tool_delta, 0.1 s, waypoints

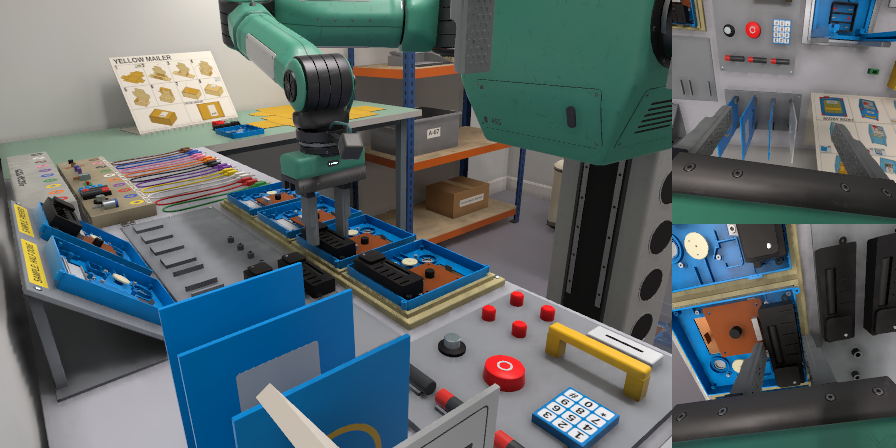R -25 270 652, 0 100 0, -82 0 -57, 40. L 107 14 245, 0 100 0, 47 0 -88, 110. Camera 307, -2 37 93, 100 5 0

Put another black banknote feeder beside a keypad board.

R508514475499500500500 L500500500500500500500
